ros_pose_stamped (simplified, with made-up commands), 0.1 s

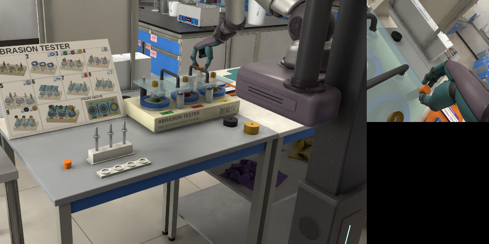R 669 -154 157, 7 0 -100, 90 43 6, 21, tips 16 27 124, 23 63 126, 5 64 125, -11 42 56, -22 41 51. Base. Camera -577 876 584, 73 -56 -39, -59 -81 6
pose: {position: {x: 0.6695, y: -0.1538, z: 0.1570}, orientation: {x: 0.532, y: 0.846, z: 0.020, w: 0.028}}
gripper: {position: 0.0212}
thumb: {thumb_x: 0.0159, thumb_y: 0.0275, thumb_z: 0.1245}
index: {index_x: 0.0235, index_y: 0.0630, index_z: 0.1258}
middle: {middle_x: 0.0055, middle_y: 0.0645, middle_z: 0.1251}
ring: {ring_x: -0.0105, ring_y: 0.0424, ring_z: 0.0562}
little: {little_x: -0.0220, little_y: 0.0413, little_z: 0.0508}
base: {forward: 0.0000, left: 0.0000, turn_left: 0.000}

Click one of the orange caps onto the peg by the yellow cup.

pose: {position: {x: 0.6653, y: -0.1447, z: 0.2013}, orientation: {x: 0.507, y: 0.861, z: 0.021, w: 0.027}}
gripper: {position: 0.0439}
thumb: {thumb_x: 0.0153, thumb_y: 0.0178, thumb_z: 0.1245}
index: {index_x: 0.0240, index_y: 0.0769, index_z: 0.1253}
middle: {middle_x: 0.0055, middle_y: 0.0767, middle_z: 0.1250}
ring: {ring_x: -0.0105, ring_y: 0.0419, ring_z: 0.0610}
little: {little_x: -0.0216, little_y: 0.0398, little_z: 0.0555}
